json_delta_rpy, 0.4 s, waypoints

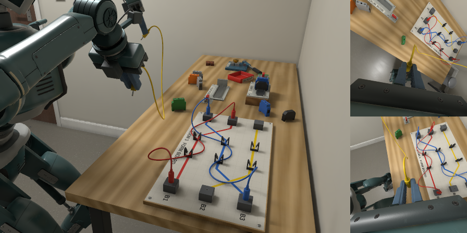R 388 -166 256, 22 53 -82, 92 -38 0, 13. L 389 252 303, 33 -25 -91, 0 -96 26, 13. Base. Camera 471 -825 498, 3 89 -45, 100 -2 1

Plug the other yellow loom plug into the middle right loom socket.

{"right": {"position": {"x": 17.4, "y": -12.2, "z": 67.5}, "rotation": {"roll": 21.3, "pitch": -8.4, "yaw": -3.6}, "grip": 0.00}, "left": {"position": {"x": 14.6, "y": 47.6, "z": 23.4}, "rotation": {"roll": 14.1, "pitch": -10.2, "yaw": -17.4}, "grip": 0.00}, "base": {"forward": 0.0, "left": 0.1, "turn_left": 0.0}}
